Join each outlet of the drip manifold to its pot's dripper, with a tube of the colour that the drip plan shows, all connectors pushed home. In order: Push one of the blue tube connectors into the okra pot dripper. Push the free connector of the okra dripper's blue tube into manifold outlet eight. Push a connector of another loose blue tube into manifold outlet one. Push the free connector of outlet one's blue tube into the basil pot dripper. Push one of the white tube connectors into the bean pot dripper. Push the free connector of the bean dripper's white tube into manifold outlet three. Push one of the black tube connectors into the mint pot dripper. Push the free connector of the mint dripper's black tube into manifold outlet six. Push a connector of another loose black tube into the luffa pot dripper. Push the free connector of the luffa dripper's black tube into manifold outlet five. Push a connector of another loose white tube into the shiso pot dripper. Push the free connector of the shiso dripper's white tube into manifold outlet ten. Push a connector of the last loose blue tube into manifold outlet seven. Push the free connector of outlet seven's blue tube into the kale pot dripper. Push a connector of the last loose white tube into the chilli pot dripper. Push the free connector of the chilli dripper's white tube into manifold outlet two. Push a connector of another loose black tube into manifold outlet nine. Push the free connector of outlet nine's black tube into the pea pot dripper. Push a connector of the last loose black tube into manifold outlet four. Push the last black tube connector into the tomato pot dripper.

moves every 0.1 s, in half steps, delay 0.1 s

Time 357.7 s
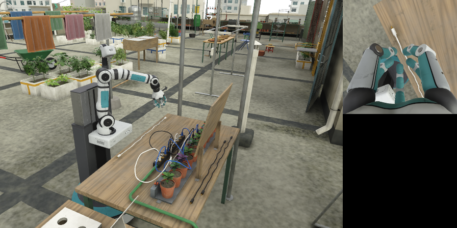C524 R484712766520596522472527408031t500476647i522493646m514519646r486519647l478493646e384628704

R524602546495522523500
R519592527494512519500
R510572510495504513500
R502538500
R498510498
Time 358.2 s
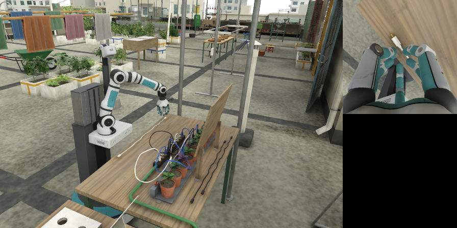C524 R488733773506599515459516410031t500476647i522493646m514519646r486519647l478493646e401633714

R498498498500500500500
hold
hold
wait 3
R497498497
hold
